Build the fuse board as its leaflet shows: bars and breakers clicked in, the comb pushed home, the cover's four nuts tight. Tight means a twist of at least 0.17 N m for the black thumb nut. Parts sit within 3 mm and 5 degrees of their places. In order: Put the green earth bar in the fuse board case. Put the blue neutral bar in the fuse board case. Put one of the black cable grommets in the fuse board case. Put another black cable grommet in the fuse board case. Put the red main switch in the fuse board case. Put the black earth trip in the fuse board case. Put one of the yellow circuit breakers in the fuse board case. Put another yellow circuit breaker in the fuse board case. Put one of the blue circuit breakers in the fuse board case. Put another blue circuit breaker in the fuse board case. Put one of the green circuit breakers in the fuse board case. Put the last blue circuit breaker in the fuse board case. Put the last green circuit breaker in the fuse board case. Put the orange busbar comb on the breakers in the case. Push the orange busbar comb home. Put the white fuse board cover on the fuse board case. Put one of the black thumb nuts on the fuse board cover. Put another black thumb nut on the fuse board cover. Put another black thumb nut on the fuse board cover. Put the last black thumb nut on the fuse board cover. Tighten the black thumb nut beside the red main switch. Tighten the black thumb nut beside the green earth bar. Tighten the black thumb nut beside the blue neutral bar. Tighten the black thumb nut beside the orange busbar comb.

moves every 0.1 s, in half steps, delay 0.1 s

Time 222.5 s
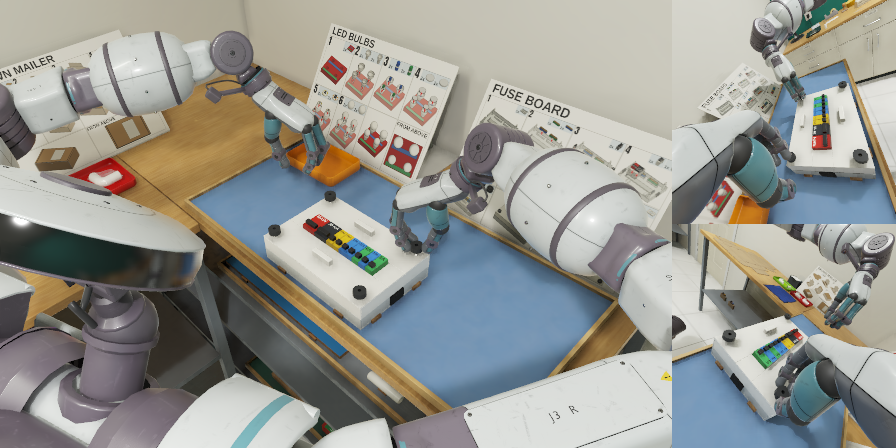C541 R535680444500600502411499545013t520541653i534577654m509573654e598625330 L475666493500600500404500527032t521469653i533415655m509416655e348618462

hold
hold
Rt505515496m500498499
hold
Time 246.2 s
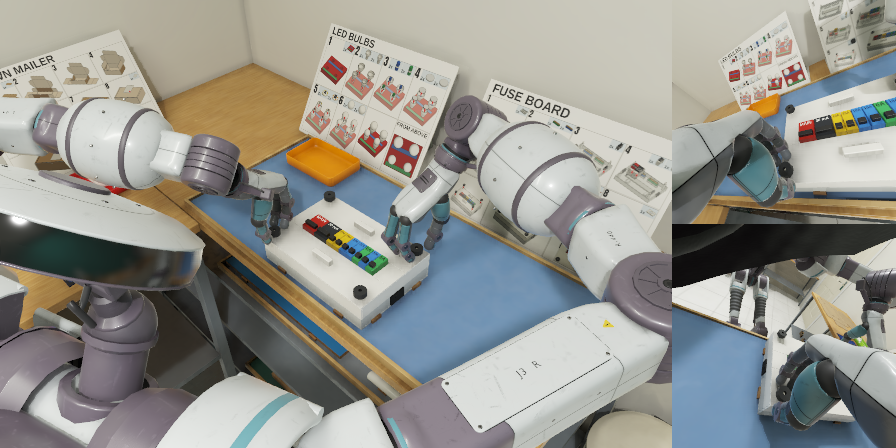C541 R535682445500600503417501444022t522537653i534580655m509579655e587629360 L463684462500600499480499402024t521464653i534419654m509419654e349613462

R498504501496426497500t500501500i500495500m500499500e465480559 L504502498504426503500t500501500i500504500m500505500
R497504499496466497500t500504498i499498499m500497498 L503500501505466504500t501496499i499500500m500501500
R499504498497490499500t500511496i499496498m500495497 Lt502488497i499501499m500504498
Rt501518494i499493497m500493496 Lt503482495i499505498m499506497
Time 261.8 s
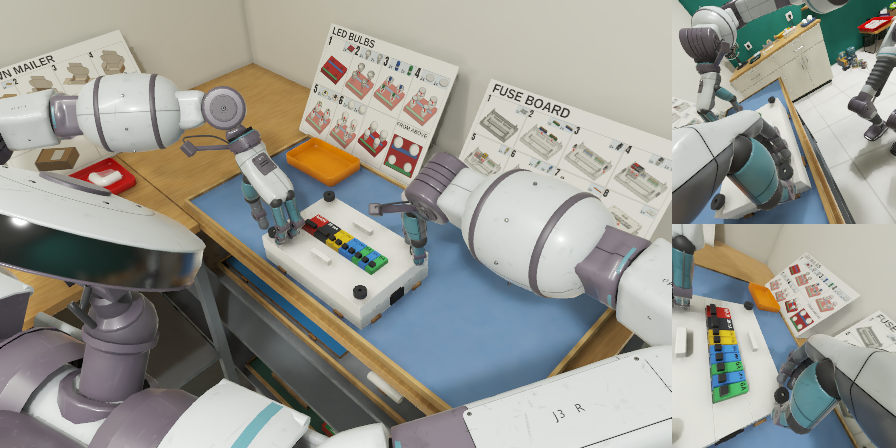C541 R535682445502600501496500600035t521530653i534585654m509585654e598613322 L464684462498600501418498557035t521470653i534414655m509415655e337618458

R502502499499436503500 L499500498501426497500e453474470
R502502499499436503500 L500500500501432497500
R501500502499434503500 L500498500503436496500
R501500502498430501500e500550531 L498500501504438498500e486498489
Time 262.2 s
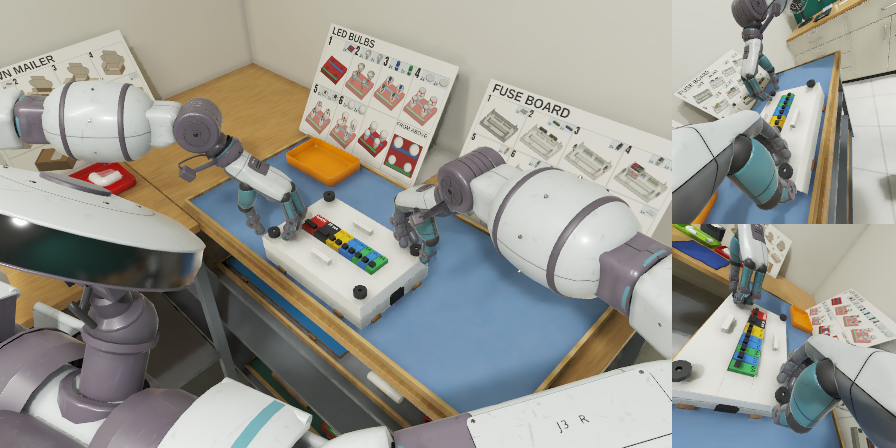C541 R535682445502600502451499587034t521530653i534585654m509585654e599617321 L463684462498600500400498505035t521470653i534414655m509415655e328612452

R500502500498426501500 L498500501502438499500e490516498
R500504500496420502500 L501500502502436499500e501522506
R499500503496410502500 L501498502502432499500e511522512
R499502503498402501500 L500500500504424498500
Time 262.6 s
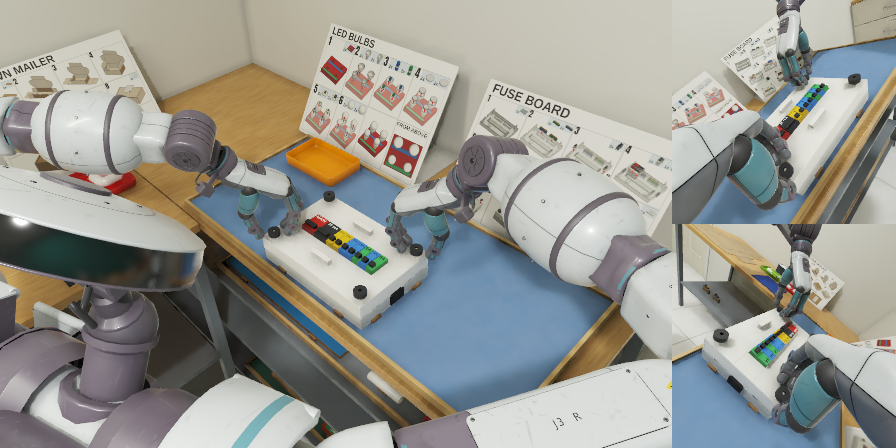C541 R535682445501600502409500542034t521530653i534585654m509585654e597627333 L463684462498600500411498454035t521470653i534414655m509415655e327615452

R499502503497396499500e469520601 L500500500504418498500
R501502502497396499500t500502500i500498500m500498500e461508608 L502498499503412501500t500498500i500503500m500503500e575474533
R500502500496396500500t500504500i500496500m500496500 L501498497503404501500t500495500i500505500m500505500
R500502500496394497500t500504500i500496500m500496500e452496599 L502498499504400500500i500505500m500505500e618466538
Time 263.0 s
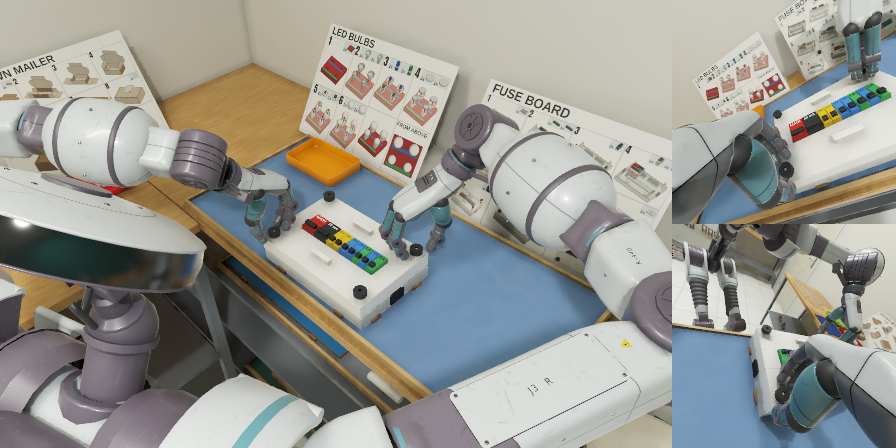C541 R535682445500600503405501470032t521532653i534584654m509584654e590631353 L463684462499600499454498411032t521469653i534416655m509416655e340612458

R498504501496394497500t500504500i500496500m500496500 L504502498504396503500t500496500i500506500m500505500e630466539
R496504502496408497500t500503500i500496500m500496500e455478575 L503500501504408503500t500497501i500505500m500505500
R498504501496446497500t500503500i500496500m500495500 L504500500504446503500t500497501i500506500m500505500
Rt500503500i500496500m500495500 L502500499t500496500i500500499m500506500
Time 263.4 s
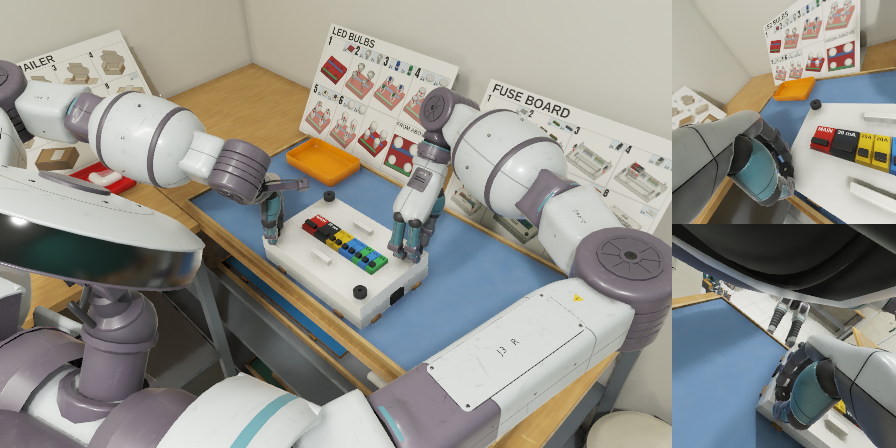C541 R535682445499600502441501419023t521536653i534579654m509579654e583628365 L463684461500600499515499401022t521464653i534422655m509422655e358608463

Rt500504500i500496500m500495500 Lt500494500i500499500m500506500
Rt500499500i500496500m500501500 Lt500497499i499503499m500501499
R501504502498510501500t500505499i500498500m500498499 L501502502501512502500t501491497i499508498m499504497
R501502502500542500500t501517495i499494498m499492497e515498477 L503500501501550502500t502481494i498512497m499509495
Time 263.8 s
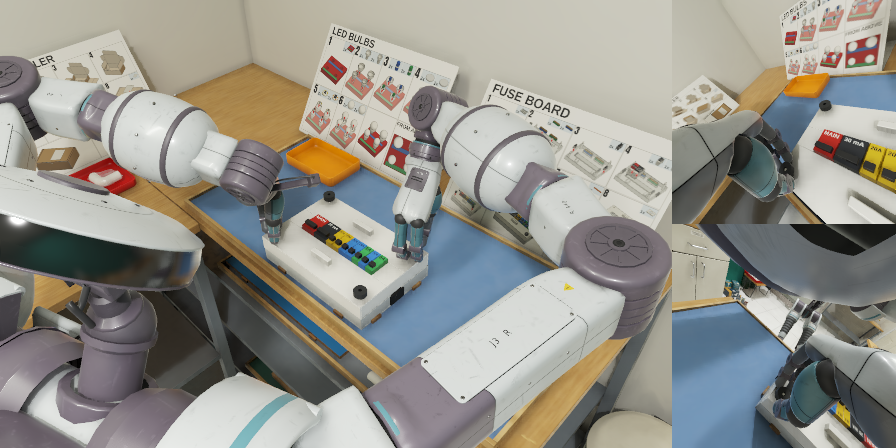C541 R534682445500600502448501415018t521537653i534576655m509576655e582627367 L463684461499600500523500403017t521462654i534422655m509426656e362608464

R501502502500572500500t503528490i498488495m499486494 L503498501500584500500t502476492i498514496m499512495
R500500500501586502500t504530489i497486495m499484493e538504433 L501498502499598498500t503474491i498514496m499512495e383524465
R500500500502588504500i497485495m499484493 L501498502499598498500t504471489i497515495m499513494
R499500498502590504500i497486495e539500415 L501498502499594498500t504468487i497516494m500513493e398528460
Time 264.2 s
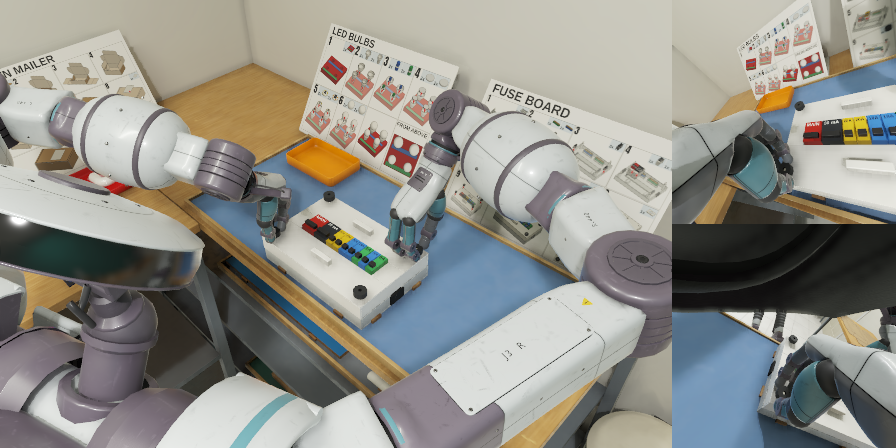C541 R535682445501600501412502453014t522540653i534575654m509574654e589628355 L463684462497600500463499407013t521460653i534425655m508428654e340612458

R500500500502590504500t503530488 L502498504498590496500t504469488
R500498500503590501500e533492411 L501498502498582496500m500513494
R500498500503588501500e527484412 L503498501498574496500e460512478
R500500500504584503500 L503498501497570499500
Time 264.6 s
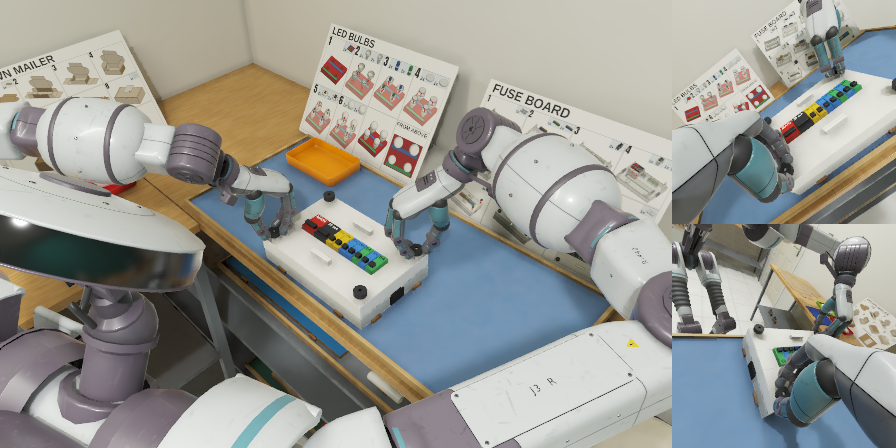C541 R535682445502600500400502510013t522540653i534574654m508574654e595627341 L463684462498600501419499442013t522460653i534426654m509428654e328616453

R500500500504580503500e515476429 L502500499497566499500
R500498500504572503500 L502500499497564499500
R500500500503566501500 L502500499497564499500
R500500500503562501500 L501500497498568501500
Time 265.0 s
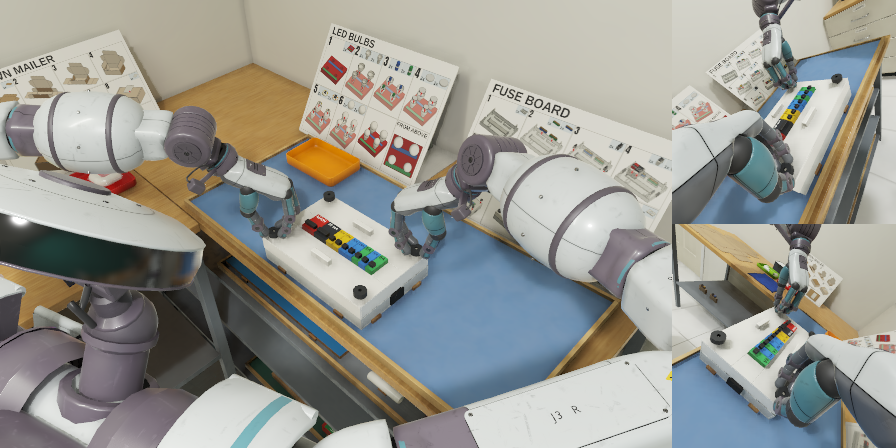C541 R535682445501600501427500568013t523540653i534574654m508573654e599621324 L463684462499600501400499493012t523460653i534425655m509429653e326619452

R500500500503552501500e499470476 L501502497498562501500t500468488m499510495
R503500501503528501500 L501502497498538501500e517508511
hold
R503500501500502500500
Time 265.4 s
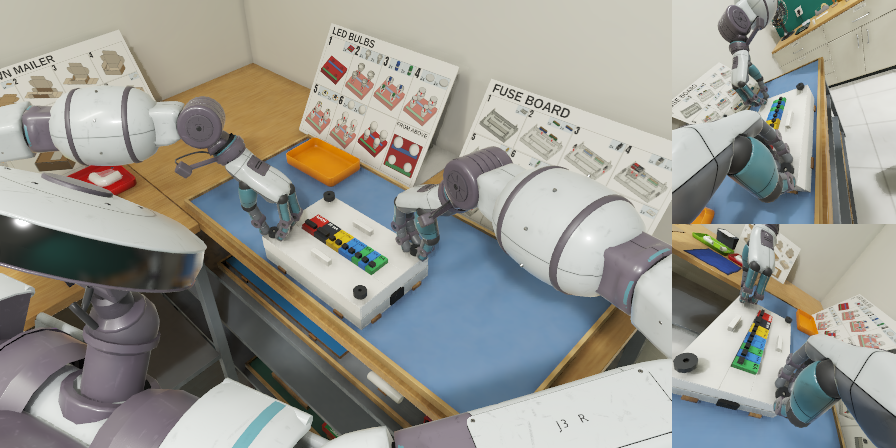C541 R535682445501600501449499586013t522540653i534574654m508573654e599617321 L463684462500600502404500527012t524460653i534425655m508430653e329622454

Rt501530488m500487494
R501500502 Lt499469487
R501500502500506500500 L501500497498508501500
R501500502500526500500 L500500496498528501500
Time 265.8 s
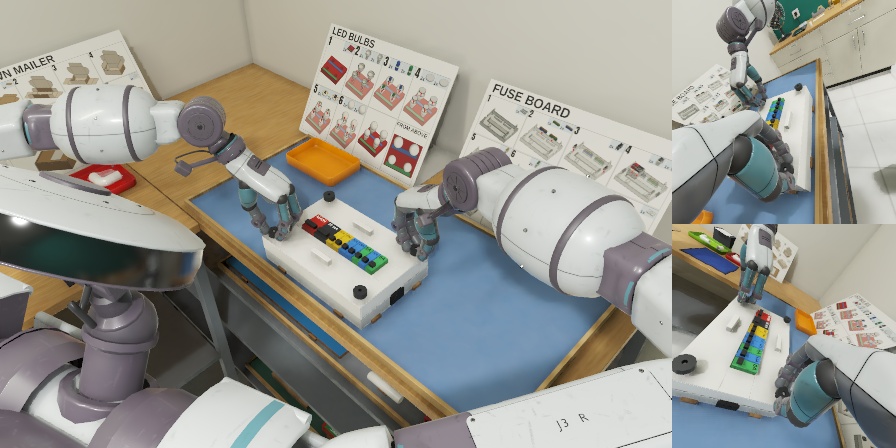C541 R535682445501600502451499587013t522540653i534574654m509574654e599616321 L463684462500600501404500528012t523459653i534425655m507430653e329621454

R501498502499546498500 L500500496499548503500t498469488
R502498504499558498500 L503500496499560503500e547510525
R501500502500562500500 L501500497499566503500
R503500501500566500500 L501500497499568503500e562510529
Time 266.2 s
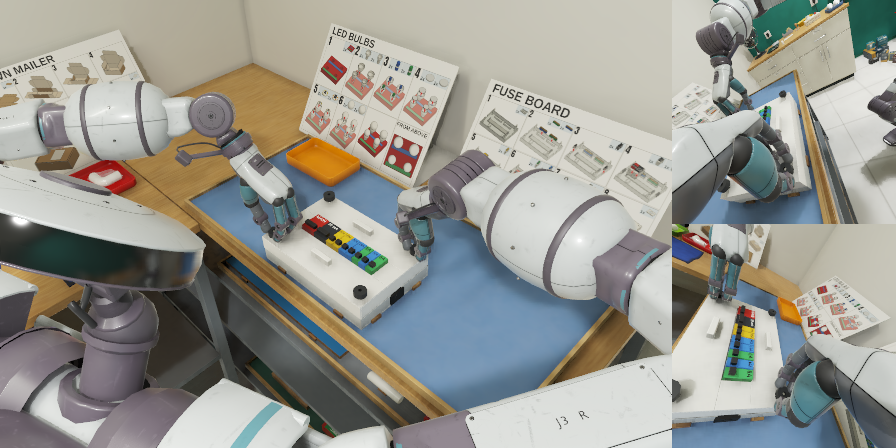C541 R535682445501600501477499597013t521540653i534574654m509574654e598613321 L463684462500600501416500555012t523459653i534425655m507430653e334624457

R503500501499560498500 L501502497499562503500
R503500501501536497500t506530489m498484493 L498502496499538503500
Lt493470488i497519493m501507497
Rt510530489i498489496
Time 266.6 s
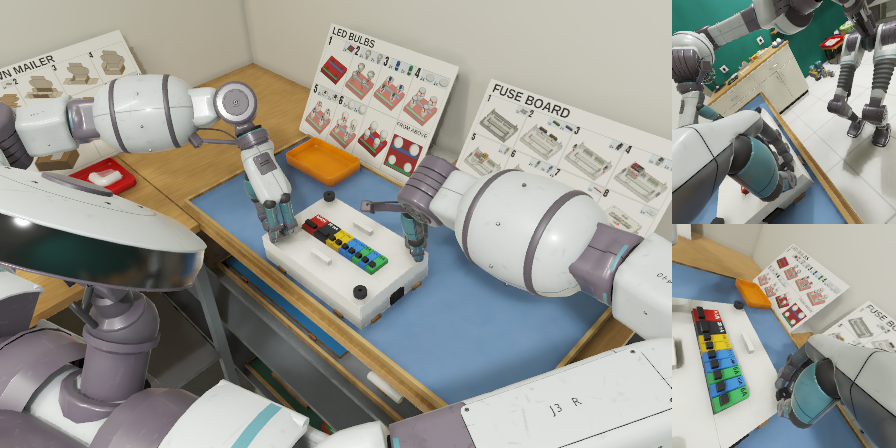C541 R534682445501600501516498599013t516540652i534572653m509575654e597612324 L464684463501600500444500583011t527458653i534423655m507431653e345626462

R504500500499502498500
Lt491471488m501508496
hold
R503500501498512501500t511530489 L497502495499514503500
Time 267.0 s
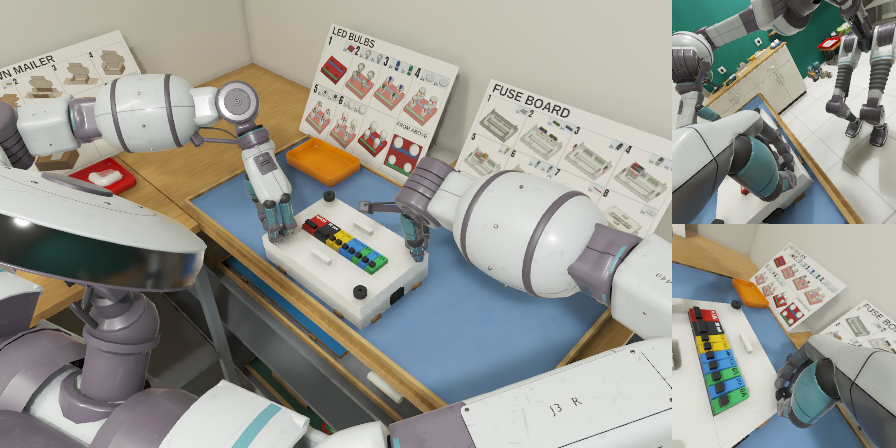C541 R534682445501600502517498599012t517541652i535572654m508574654e597611324 L464684463501600501444500583011t527459653i535424655m508430653e345626462

R503502501498546501500e496512536 L497502495501550502500t490471487e549498517
R501502502499566498500 L498502496499570503500
R500500500499546498500i496487495 L500502496499550503500
R500500500499518498500 Lt497471489m500506497
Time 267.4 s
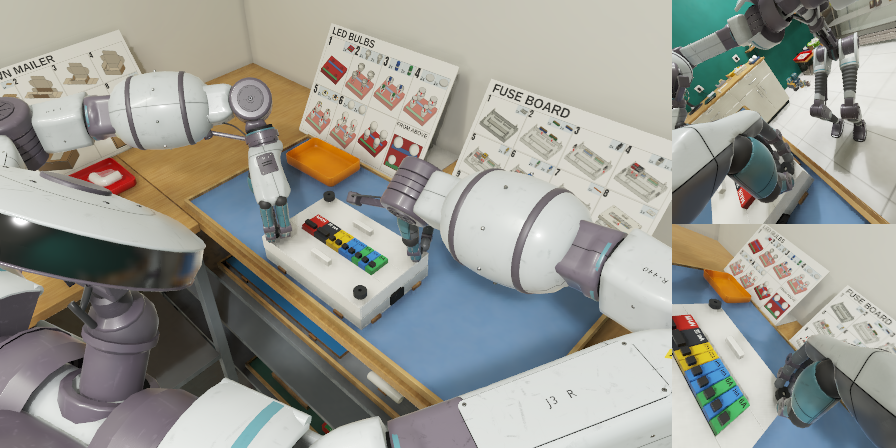C541 R534682445500600501546499589012t516541652i535573654m508573654e596612332 L465684462501600500474500596008t514456651i535424655m509432652e354627465

Rt513530489 Lt507475492i495521493m500506498
Lt516480494i496518494m499509496
Li497517494m499510495
R503502501499514498500 Lt512491498
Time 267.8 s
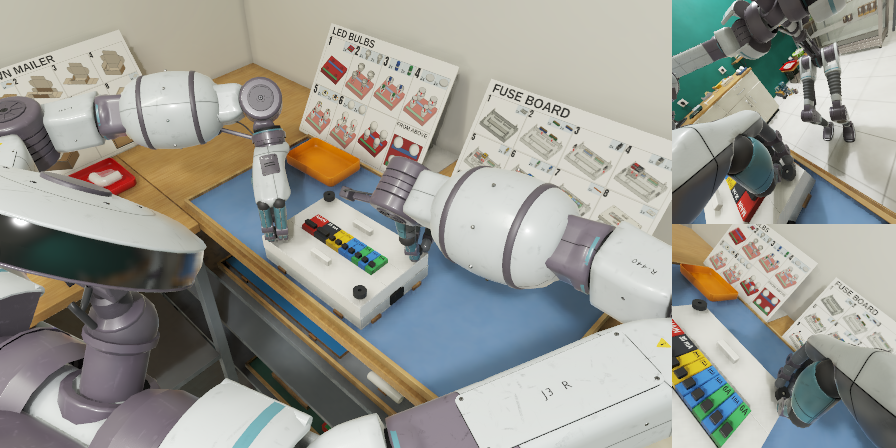C541 R534682444501600501548499588012t517541652i534574654m508574654e595612332 L465684461501600500477500597000t510437644i534429654m509429655e355626465

R501502502498548501500e481484550 L492504506t509503502i498506497m499506495
R501502502498568501500t513530488i496485494 Lt507522507i499493500m499492499
R501502502499546498500 Lt506533508i500488500m500487499
R501500502498518496500 Lt507536509i500486500m500488499
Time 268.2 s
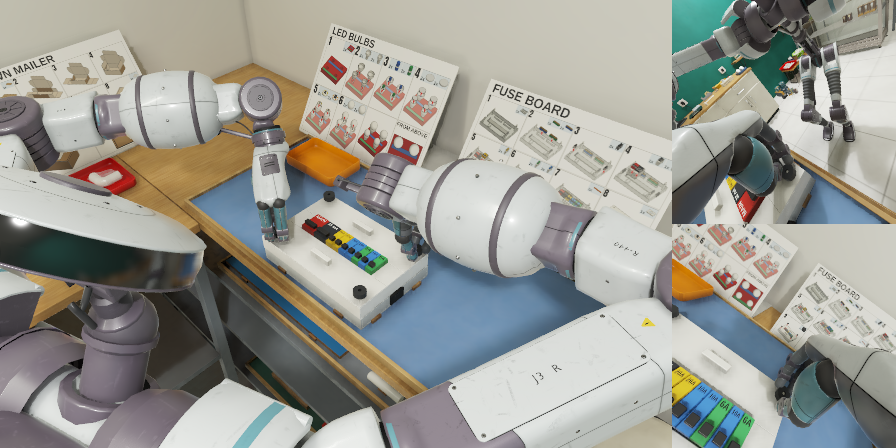C541 R534682444500600501573499568012t517541652i534574654m508573654e592610342 L465684461501600500477500597000t511439644i533424654m509423655e355626466

Lt511536508
Rt515530488 Lt512525504i500496500
Lt505504501
Lt500494499
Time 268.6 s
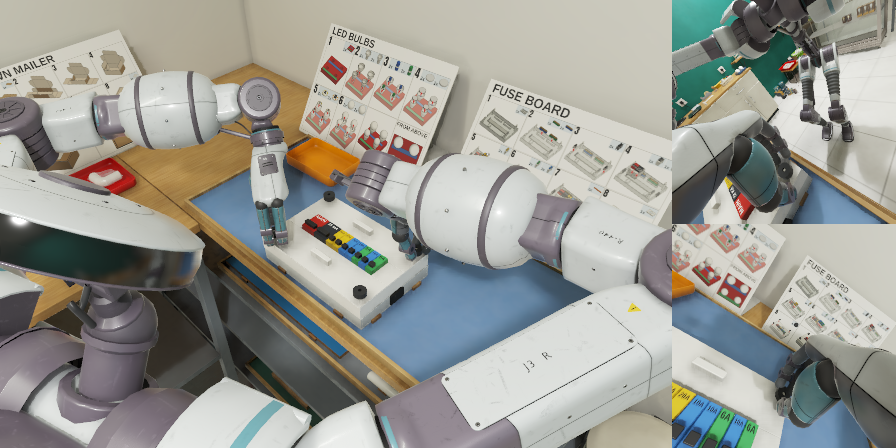C541 R534682445501600501575499566012t517541652i534574654m508573654e592610343 L463685462500600500477500597046t523480654i534413654m509413654e355626465

Lt498491499
hold
R500502500500514500500t516531488
R500502500500548500500e478490549
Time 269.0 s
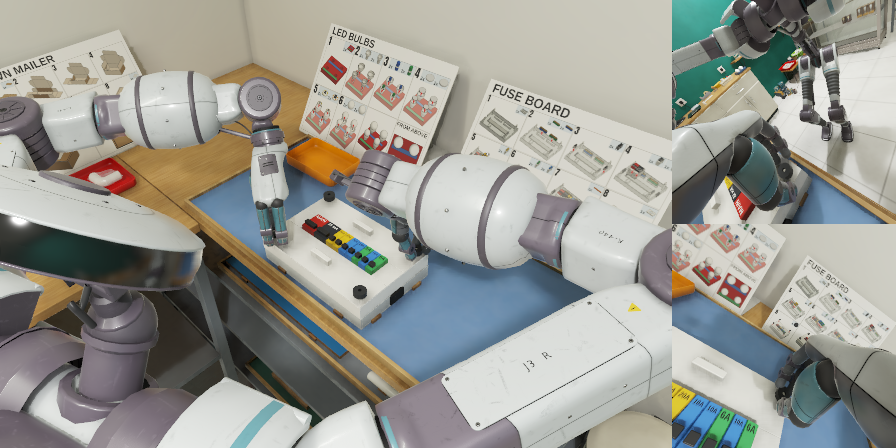C541 R534682445501600501575499566012t517541652i534574654m508573654e591610344 L463685462500600500477500597038t522471653i534413654m509413654e355626466

R501502502500568500500 Le500496500
R501502502499548498500 L499502503500498500500
Rt519531488
hold
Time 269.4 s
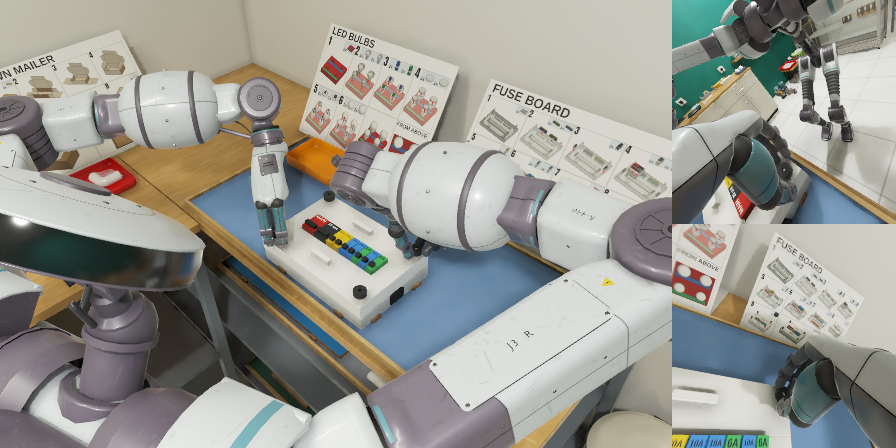C541 R534682445501600501592499538013t516541652i533574654m508574654e587608352 L463685462500600500477500597038t522471653i534413654m509413654e355626465

R501502502498502501500
Ri497482493m500491495
hold
Rt512521493i498488496m500494497 L500500500
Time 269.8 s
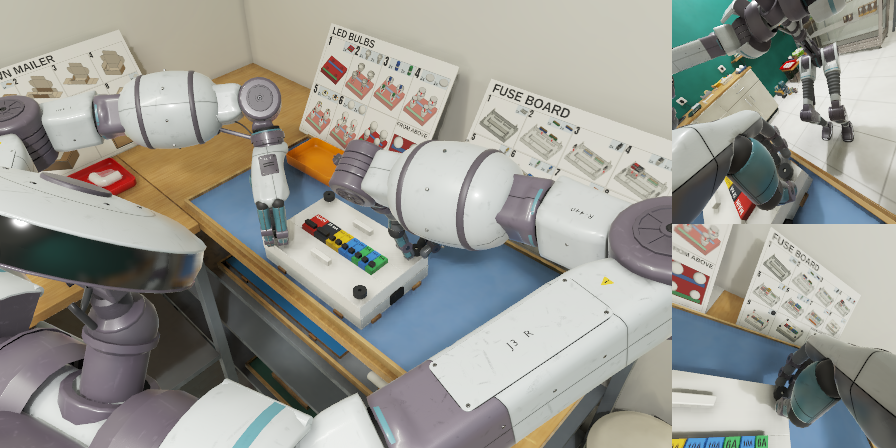C541 R534682444501600500593499537011t518541652i534575654m508570653e587608352 L464685462500600500476500597037t522471653i534413654m509413654e355626465

R500502504501502502500t503505499i499497499m500498499
R501500506501490502500t500499500i499501500m499500500
R501500506501452502500m499500500
R502498504500416500500t501500500i500501500m500501500e536514416
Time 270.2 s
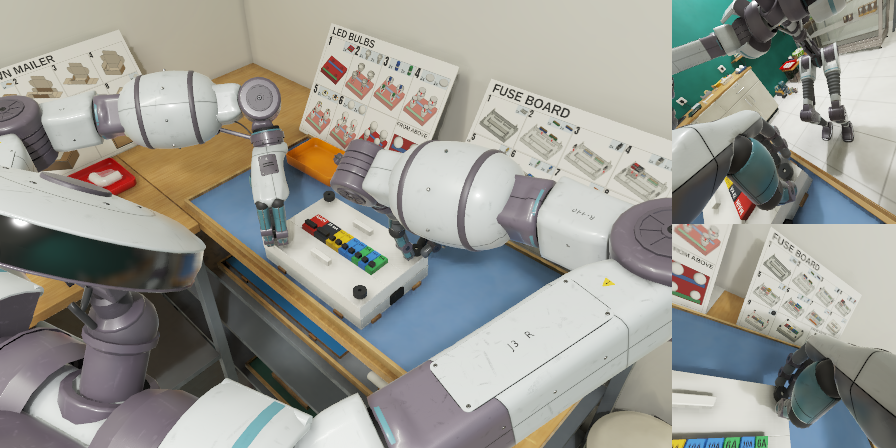C541 R535682444500600501592500539014t517539653i534576654m508570653e588609351 L464684462500600500476500597037t522471653i534413654m509413654e355626465

R501498502502400499500i500501500
R501498502503400501500t501498499i500504500m500504500e536522396
R503498501502404504500t502494499i500508500m501512500
R501498502502410504500t503492500i500509500m501516501
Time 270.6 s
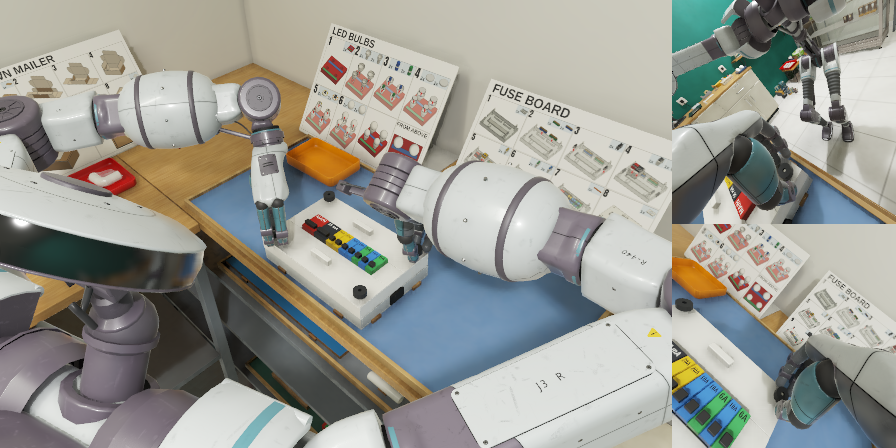C541 R535682445501600500549500587018t518536653i533578654m508572653e595612333 L464684462500600500476500597037t522471653i534413654m509413654e354626465

R503500501504418503500t502495500i500505500m501510501e515518441
R503500501504426503500t501504501i500497500m500498501
R500500500504430503500i500496501m500497501
R500502500501432502500i500496500m500496500
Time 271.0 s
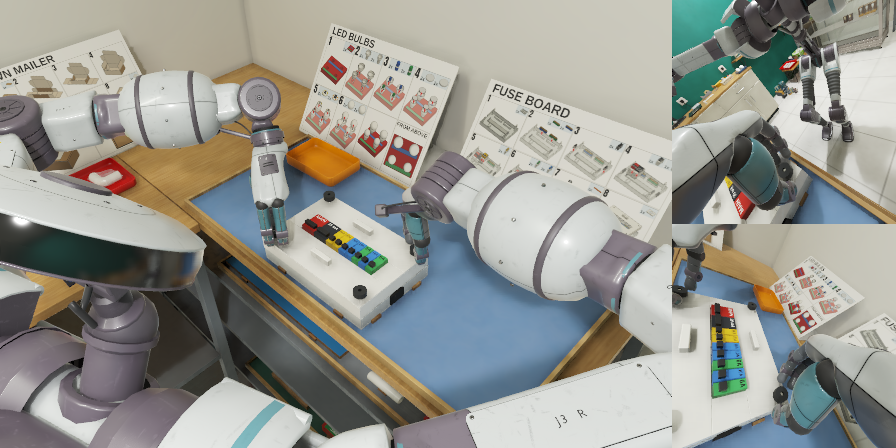C541 R535682445501600500491500600034t521531653i533585654m509585654e598616322 L464684462500600500476500597037t522471653i534413654m509413654e354626465

R502502499501434502500t500505500i500495500m500495500
R500502500502442504500t500505500i500494500
R500502500502464504500t500504500i500495500m500495500e498512505
Rt500499500i500499500m500495500
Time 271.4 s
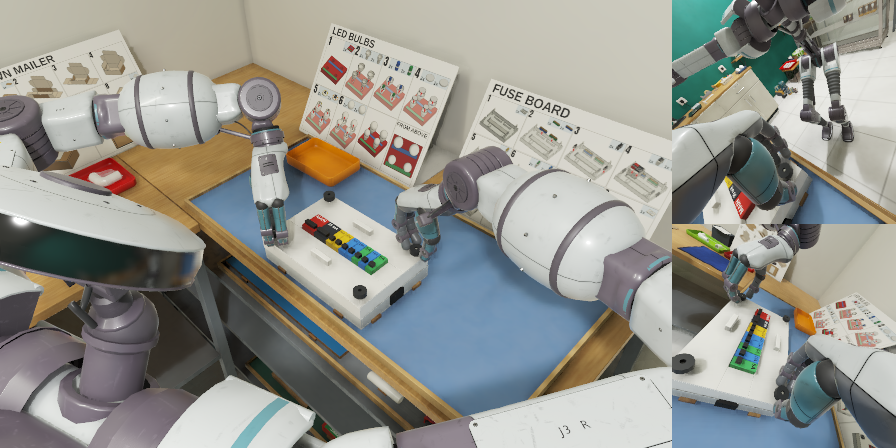C541 R535682445500600502444499583020t521538653i534578655m509578654e599621321 L464685462500600500476500597037t522471653i534413654m509413654e355626465

R500502500t500499500m500495500
Rm500495500
R500502500500508500500t501510497i499494498m500497498
R500500500499528498500t502523493i499488496m499492495
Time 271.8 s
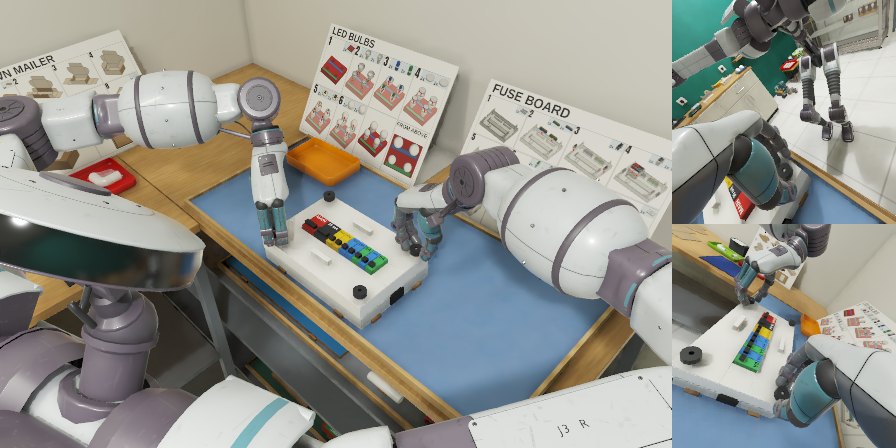C541 R535682445500600502442498582019t521537654i534578655m509574655e599621321 L463685462500600500476500597037t522471653i534413654m509413654e355626465

R500498500499548498500t504533488i498484495m499487493
R501498502500558500500i497484495
R501498502500562500500e496480502
R500500500500566500500
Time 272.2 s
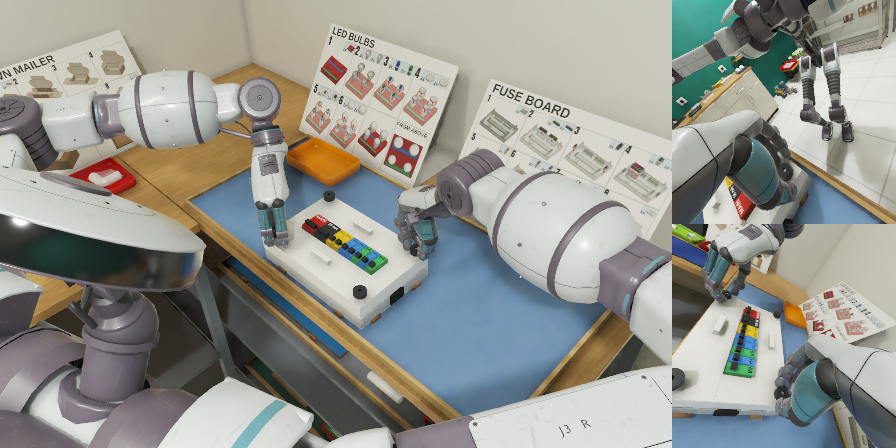C541 R535682445500600501475499597012t518541653i534575654m509572653e599617320 L464684462500600500476500597037t522471653i534413654m509413654e355626465

R501500502502560499500t509530488e492480520
R503500501502536499500
Rt514530489m499487494
hold
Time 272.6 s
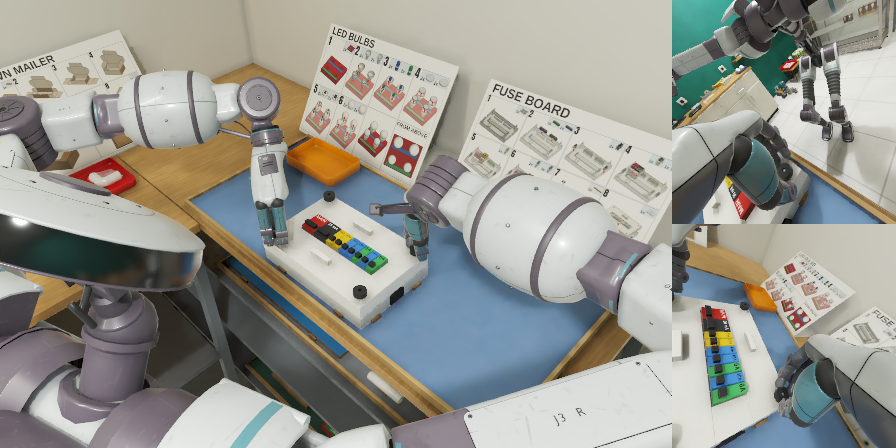C541 R535682445500600502508498600010t514542652i534575654m509571653e598614322 L463684462500600500476500597037t522471653i534413654m509413654e355626465

Rt514529489i497484494m499491496
R498500501497512499500e499506512
R498500501497546499500e499518532
R496500502499566498500t514530488i497483493m500494497
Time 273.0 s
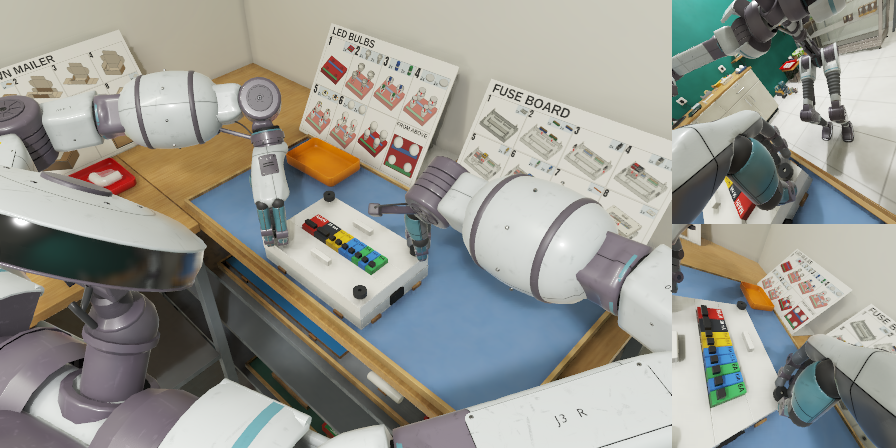C541 R535682444500600501515499599009t516542652i534575654m508568652e598616325 L464684462500600500476500597037t522471653i534413654m509413654e355626465

R496500502499546498500
R496500502499518498500t518529489
hold
Rt520529489i495483494
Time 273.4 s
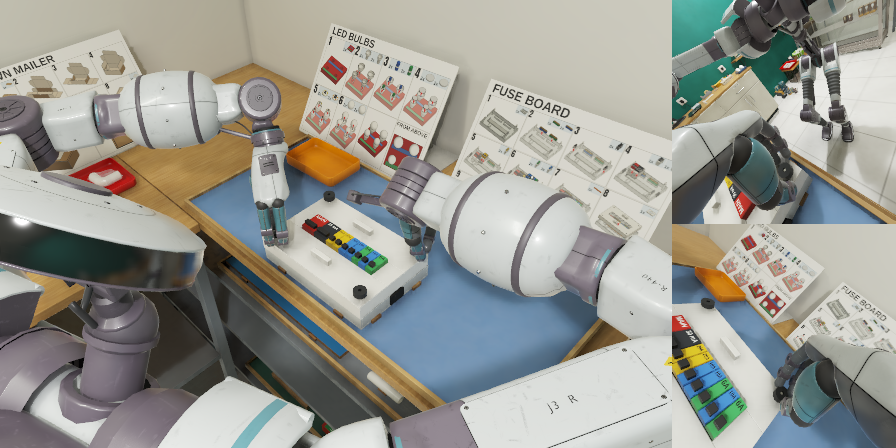C541 R535682444500600502541498591007t513544651i535574654m508568652e597616329 L464685462500600500477500597037t522471653i534413654m509413654e355626465

Rt514519494i497489496m500496498 L500496500
Rt503504499i499497499m500499500 L499482503
R496500502498500501500t500499500i501500500m500501500 L502468504500496500500
L509456509500482500500e494480496
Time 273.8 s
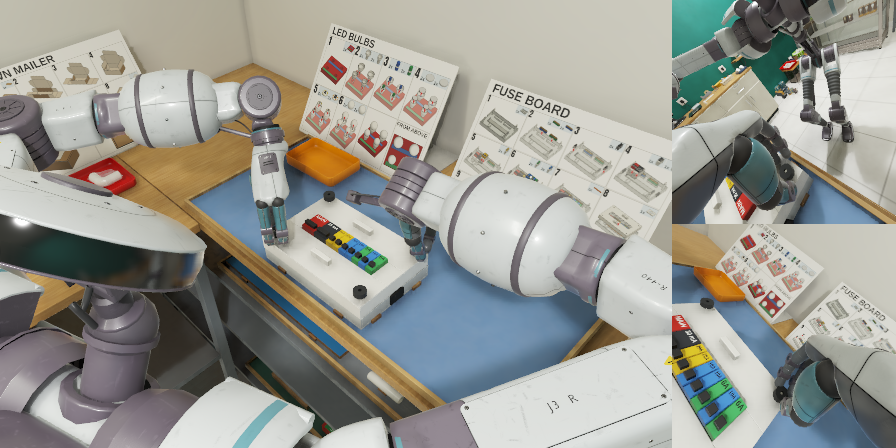C541 R535682445500600502541498591009t512542651i535575654m508568652e597616329 L464682462500600500476500597037t522471653i534413654m509413654e355625465

Rt501500500i500501500m500501500 L517458516500464500500e487474493
Rt502500500i500502500m500502500 L525472527500446500500e478484491
R496496500t502497500i500504500m500504500 L533486535499432498500e472486490
R497488499t506492501i499508500m500511501 L538500539499424498500e469488489
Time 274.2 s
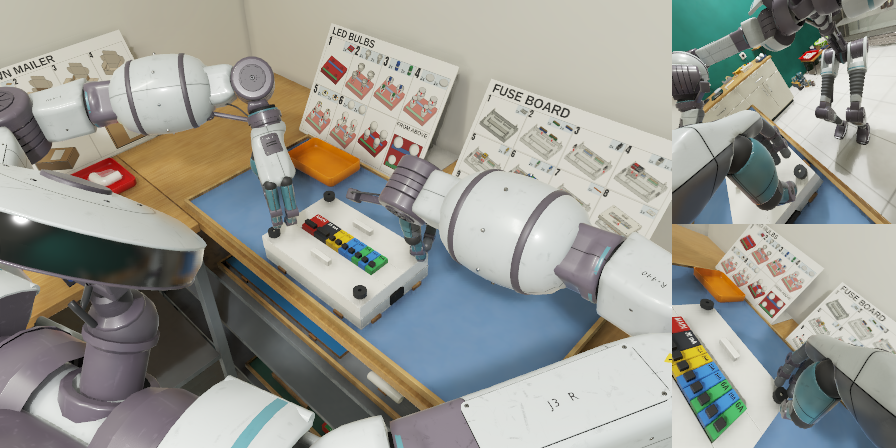C541 R535682445500600501541499591012t511540652i536576654m508570652e597616330 L467674465499600501453499589037t522471653i534413654m509413654e352621464

R497468499500494500500t509487501i499510500m501517502 L542496542501420497500e472484490
R495456494500482500500t508490501i499508500m501514502 L540500538503420496500e473480487
R490456489500466500500t504496500i499503500m501506501 L539502536503420496500e480472488
R484472486500446500500t501500501 L540500538503420496500e487464489
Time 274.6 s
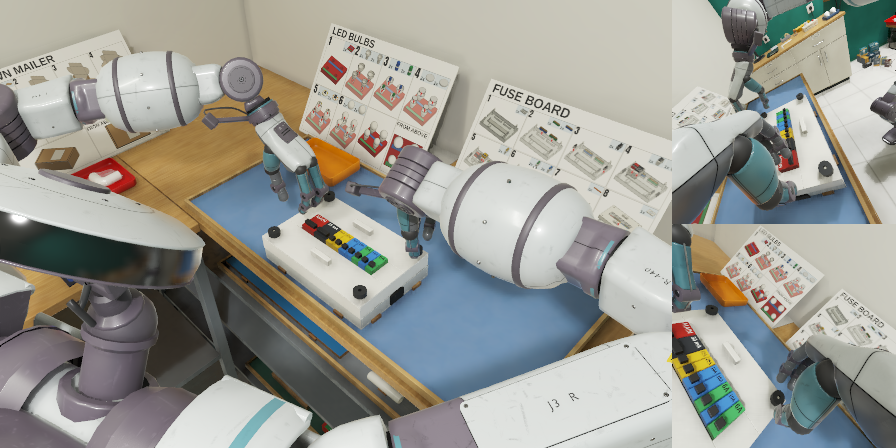C541 R534675444500600501533499594038t520528653i535587654m509587654e597613326 L477675475498600500409499542037t522471653i534413654m509413654e347615462

R481488481498432501500 L540500538504420498500e499452489
R481496481499428503500 L540498538504424498500e509446491
R481500481499428503500 L538500534504430498500e521446494
R479500481499428503500 L533506530504438498500e528456497
